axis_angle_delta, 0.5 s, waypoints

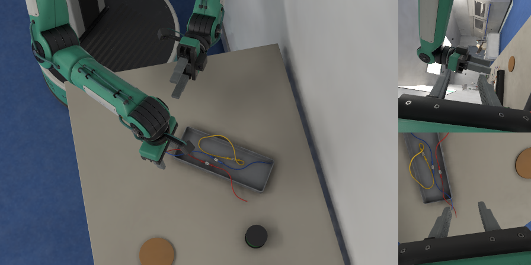R 628 -517 154, 17 4 -98, 17 -99 -1, 50. L 559 -367 202, 21 -96 19, 18 -15 -97, 50. Camera 947 -979 1703, -17 33 -93, 84 54 4

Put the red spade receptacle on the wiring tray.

done
